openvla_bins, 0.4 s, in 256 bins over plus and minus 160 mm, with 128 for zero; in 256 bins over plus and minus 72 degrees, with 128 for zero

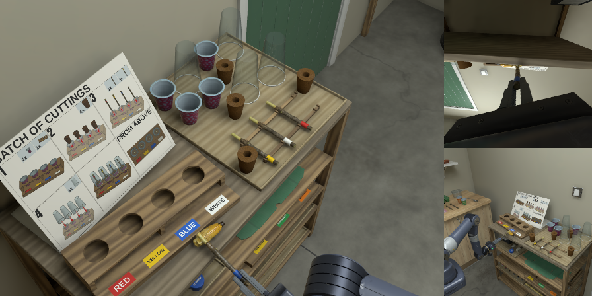R 43 302 1206, -71 -66 23, -70 70 -15, 12. Base. Camera 1139, 1 -61 -79

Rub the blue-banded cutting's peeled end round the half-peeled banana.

129 125 125 188 183 108 1 128 128 128
